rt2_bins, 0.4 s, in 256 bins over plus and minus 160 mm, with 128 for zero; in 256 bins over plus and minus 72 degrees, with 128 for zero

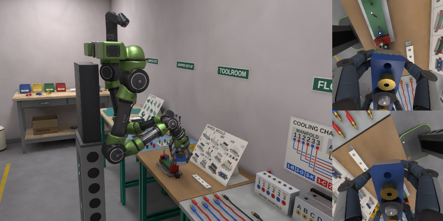R 362 -232 1024, 0 0 -100, -93 36 0, 50, tips 0 -34 145, 12 33 146, -12 33 147. L 414 -97 1023, 0 -1 -100, 93 -36 0, 50, tips 0 33 145, 12 -34 146, -12 -34 147. Base. Camera -322 -1433 1660, 42 87 -24, 90 -43 2

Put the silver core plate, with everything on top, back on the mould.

0 143 185 128 128 128 144 184 128 128 128 128 128 128 128 128 128 125 190 127 128 127 144 184 128 128 128 128 128 128 128 128 128 128 128 128
